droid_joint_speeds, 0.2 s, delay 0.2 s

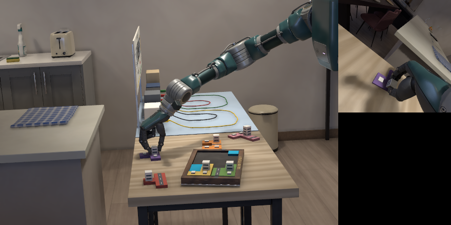R joints 59 36 -80 76 38 -49 52, 657 -143 30, -1 0 -100, 100 6 -1, 17, tips 15 27 125, 24 59 126, 7 60 126, -10 41 61, -21 40 55. Torso joints 813. Base. Camera 599 1691 604, 0 -97 -24, -100 2 -5

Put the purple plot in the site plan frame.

[0.06, 0.07, 0.02, 0.12, 0.10, -0.06, -0.09, 0.97, 0.000, 0.000, 0.000, 0.000, 0.000, 0.000, 0.000, 0.000, 0.000, 0.000, 0.000, -0.006, 0.000, 0.002, -0.005, 0.000, 0.000, 0.000, 0.00]
